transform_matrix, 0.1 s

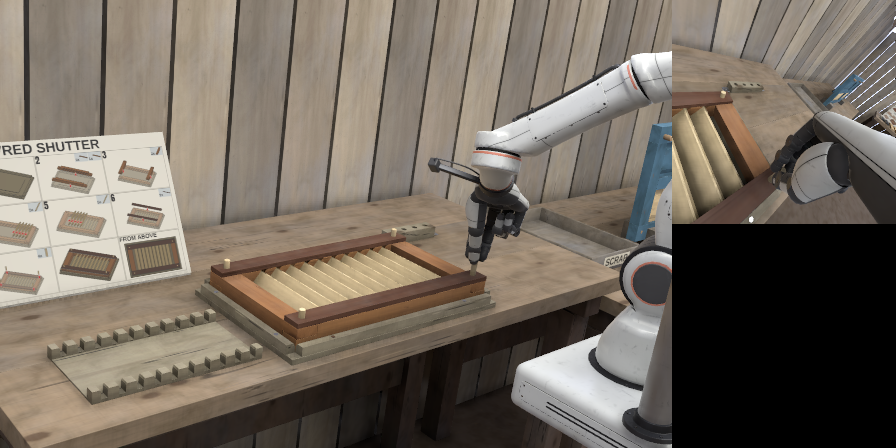R 463 -15 116, 6 -3 -100, 49 -87 6, 0, tips 22 57 176, 34 74 178, 9 80 177, -15 61 79, -31 60 72. Base. Camera -585 1319 725, 70 -63 -33, -64 -76 11
matrix: 0.870 0.490 0.059 0.463 0.492 -0.870 -0.033 -0.015 0.036 0.058 -0.998 0.116; gripper: 0.000; thumb: 0.022 0.057 0.176; index: 0.034 0.074 0.178; middle: 0.009 0.080 0.177; ring: -0.015 0.061 0.079; little: -0.031 0.060 0.072
base: 0.000 0.000 0.000

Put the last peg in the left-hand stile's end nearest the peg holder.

matrix: 0.870 0.489 0.060 0.462 0.491 -0.870 -0.033 -0.015 0.036 0.058 -0.998 0.103; thumb: 0.022 0.066 0.173; index: 0.033 0.071 0.176; middle: 0.008 0.074 0.175; ring: -0.014 0.060 0.079
